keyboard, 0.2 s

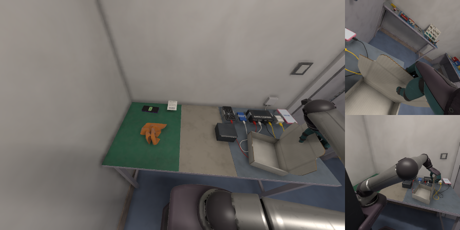R 673 515 300, 0 100 0, 95 0 -30, 14, tips 15 31 124, 20 59 125, 4 60 125, -12 58 122, -29 60 110. Base. Camera 730, 0 73 68, 100 0 0

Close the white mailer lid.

> z7 thumb 0 3 0 index 1 -1 0 middle 0 1 1 ring -1 1 -1 little 1 1 0
